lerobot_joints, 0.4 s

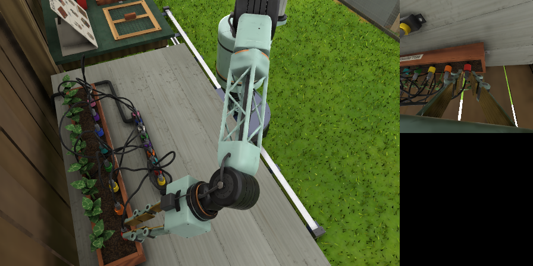R joints 33 65 48 -55 67 102, 820 -815 145, -29 -71 -65, 93 -38 0, 27. Torso joints 49. Camera 1154 -759 930, -57 24 -79, 40 92 0
{"j1.pos": 33.0, "j2.pos": 65.0, "j3.pos": 48.5, "j4.pos": -54.5, "j5.pos": 67.0, "j6.pos": 102.2, "grip.pos": 15, "t1.pos": 48.9}

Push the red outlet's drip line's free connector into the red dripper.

{"j1.pos": 30.0, "j2.pos": 61.7, "j3.pos": 50.5, "j4.pos": -53.4, "j5.pos": 70.5, "j6.pos": 102.7, "grip.pos": 15, "t1.pos": 48.9}
